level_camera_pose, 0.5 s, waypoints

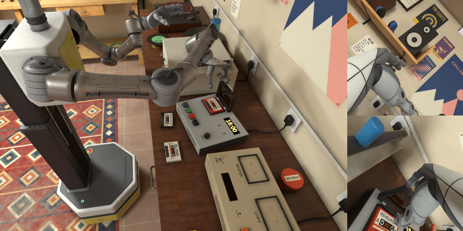R 224 675 845, 13 92 -37, 96 -2 28, 48, tips 12 7 134, 16 95 135, 7 47 80, -11 43 71. L 3 430 1059, 76 -17 -63, -56 30 -77, 104, tips 9 10 133, 25 -112 135, 7 -113 135, -11 -113 131. Camera 826, 0 73 68, 100 0 0
R556669461513592463596498528048t500500500i500500500m500500500r500500500 L501608515576483437444530423104t500500500i500500500m500500500r500500500

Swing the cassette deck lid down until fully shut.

R541668455513592463596497528048m500500499 L501607515576483437444530423104
